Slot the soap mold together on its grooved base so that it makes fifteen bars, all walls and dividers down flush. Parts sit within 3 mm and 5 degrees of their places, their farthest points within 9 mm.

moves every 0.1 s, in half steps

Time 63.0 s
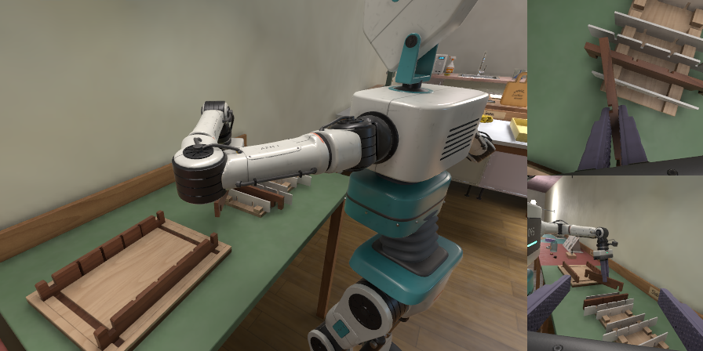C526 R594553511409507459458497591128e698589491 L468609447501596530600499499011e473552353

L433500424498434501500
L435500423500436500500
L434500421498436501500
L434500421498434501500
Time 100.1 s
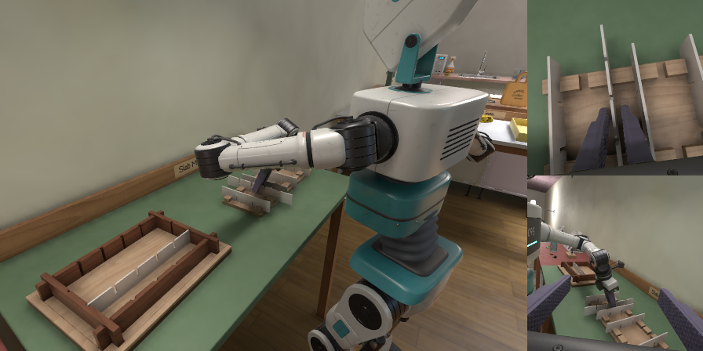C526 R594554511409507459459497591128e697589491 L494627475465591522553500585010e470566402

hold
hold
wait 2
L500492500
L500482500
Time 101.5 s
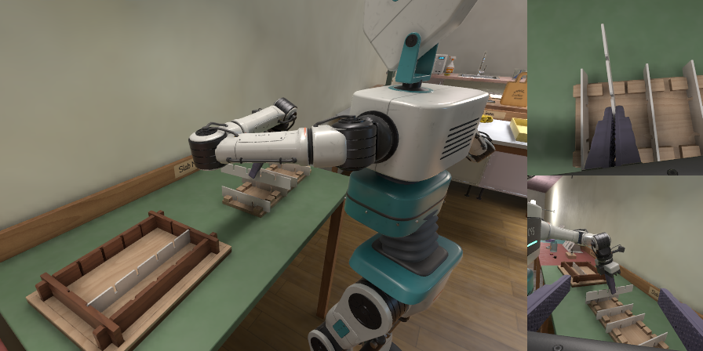C526 R594554511409507459459497591128e697589491 L488610469463591518543499590003e468558397

L426500411498458501500
L421500405500454500500
L419500401500452500500
L419500401498452501500
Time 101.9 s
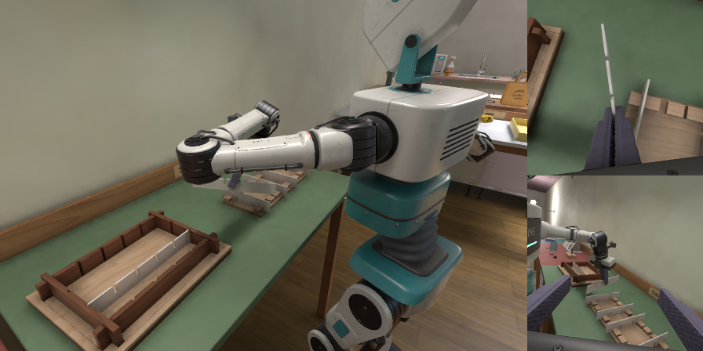C526 R594553511409507459459497591128e697589491 L471610448459591505511499599003e467556377

L420500403498452501500
L420500403498452501500
L419500401498452501500
L420500403499454503500
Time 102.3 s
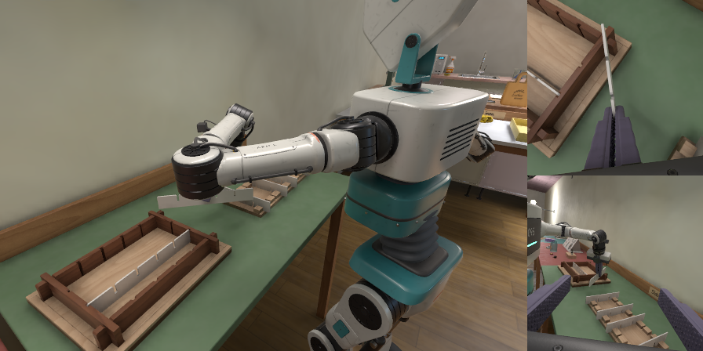C526 R594553511409507459459497591128e697589491 L454610427460591490474500597003e471554359

L422500402499454503500
L423498404501452502500
L423498404500452500500
L425500403498454501500
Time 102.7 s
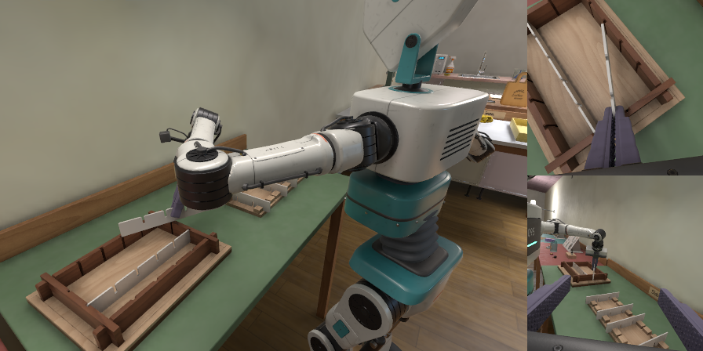C526 R594553511409507459459497591128e697589491 L436610405467591476442500581003e476551348

L425500405498454501500
L427500409499456503500
L436500420499462503500
L449502437501470502500
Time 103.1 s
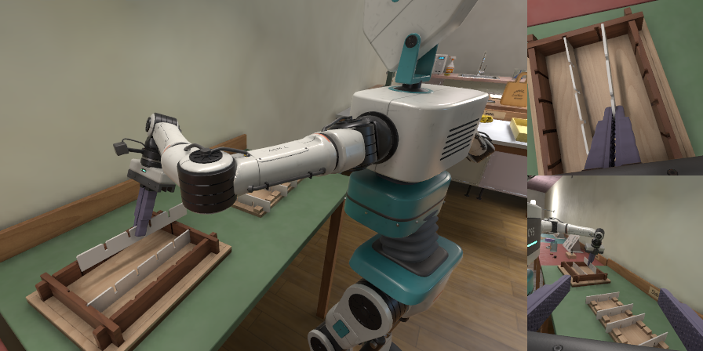C526 R594553511409507459459497591128e697589491 L421611385476591466418500558003e478550345

L470508462501482502500
L485512484498492501500
L494512496
L498508501
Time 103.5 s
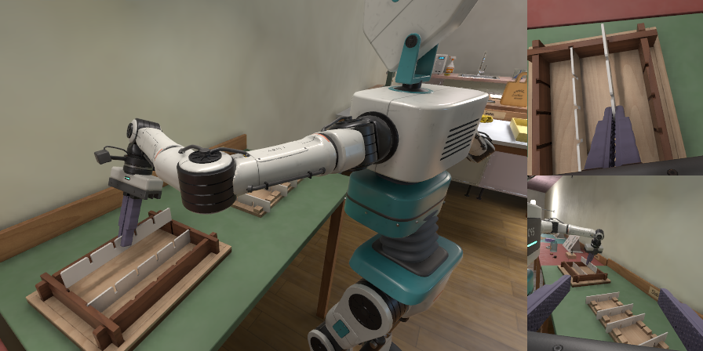C526 R594554511409507459459497591128e697589491 L416613380479591464414500550003e477551345

L500504500501500502500
hold
hold
hold
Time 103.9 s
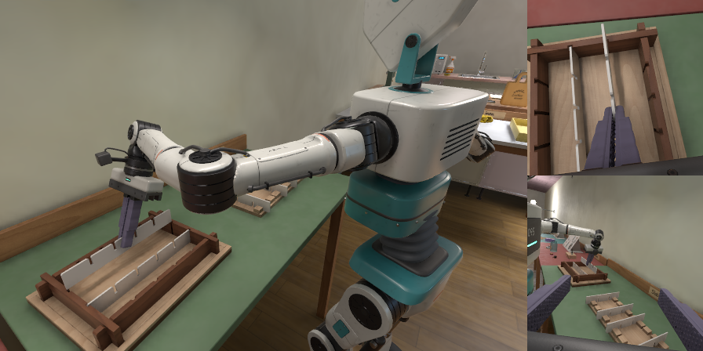C526 R594554511409507459459497591128e697589491 L416613380479591464414499550003e477551345

L501504502
L503510501
L502514499
L500516500
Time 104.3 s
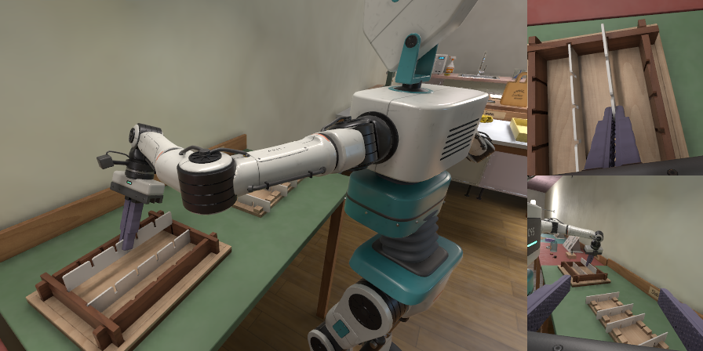C526 R594554511409507459459497591128e697589491 L417616380479591464414500550003e477551345

L500518500
L500520500
L500520500
L500518500
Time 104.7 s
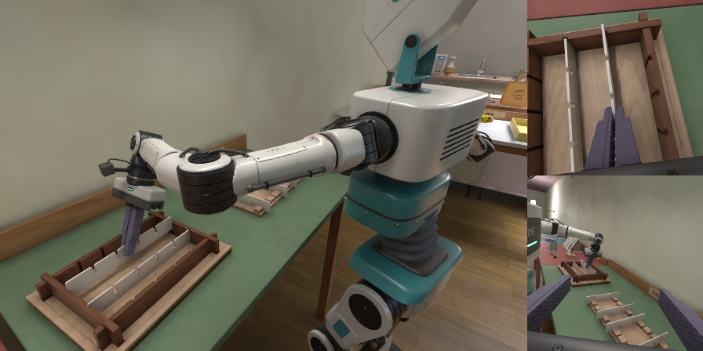C526 R594554511409507459459497591128e697589491 L416620380479591464414500550003e477552345

L500518500
L500520500
L500518500
L500514500
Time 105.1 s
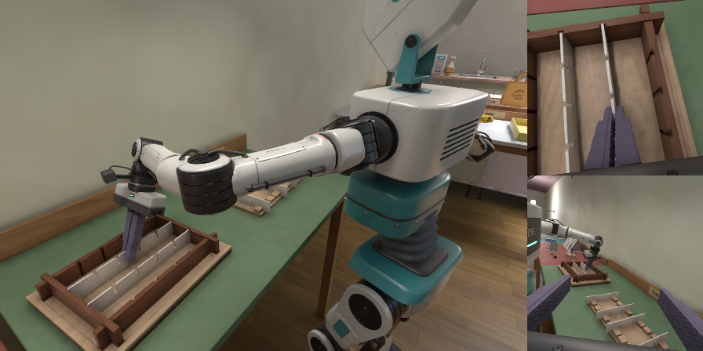C526 R594554511409507459459497591128e697589491 L416624380479591464414500550003e477552346

L500510500
L500508500
L500506500
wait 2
L500504500497500499513
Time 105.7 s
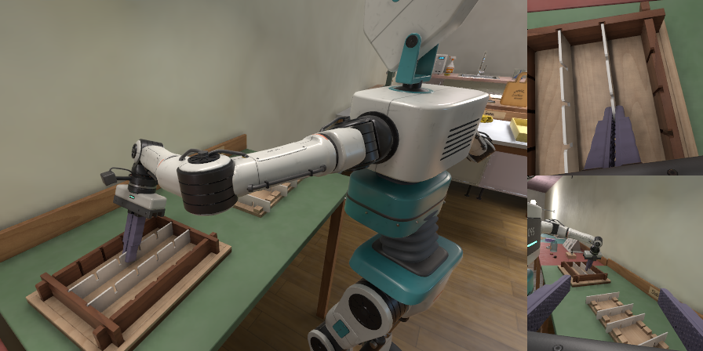C526 R594554511409507459459497591128e697589491 L416625380479591465414499550003e477552346

L500502500
hold
hold
hold
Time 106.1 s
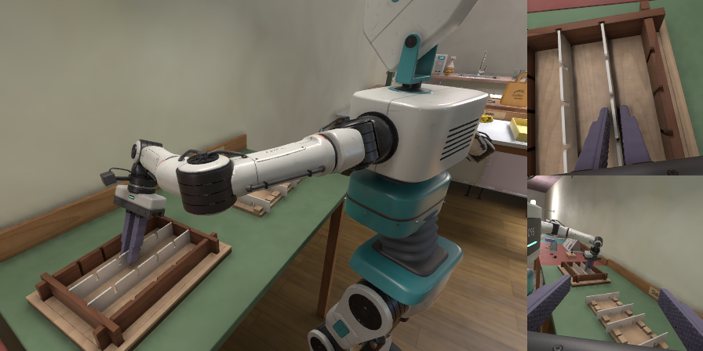C526 R594554511409507459459497591128e697589491 L416625380479591464414500550016e477553346

L500498500
hold
hold
hold
